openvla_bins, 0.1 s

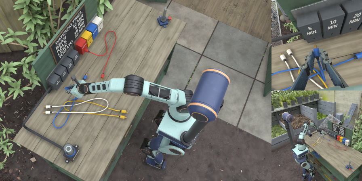R -434 -8 1833, -63 1 77, 46 -79 39, 18. Base. Camera 1777, 6 -42 -90

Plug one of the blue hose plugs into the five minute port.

126 128 130 128 128 128 0 128 128 128
